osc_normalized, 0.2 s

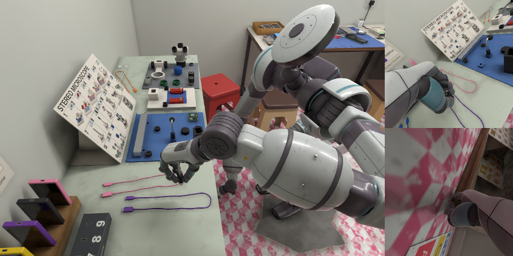R 540 -155 37, 56 -67 -50, 68 71 -18, 0, tips 45 96 118, 36 166 132, 8 50 80. L 777 270 914, 0 0 -100, -78 63 0, 5, tips 21 -44 152, 33 -68 154, 9 -71 154. Base. Camera 881 694 1478, -24 -72 -65, -95 32 -1

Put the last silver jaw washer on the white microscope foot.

[-0.001, 0.003, -0.011, 0.000, 0.000, 0.000, 1.00, 0.000, 0.000, 0.000, 0.000, 0.000, 0.000, 0.000, 0.000, 0.000, 0.000, 0.000, 0.000, 0.000, 0.000, 0.000, 1.00, 0.000, 0.000, 0.000, 0.000, 0.000, 0.000, 0.000, 0.000, 0.000, 0.000, 0.000, 0.000]
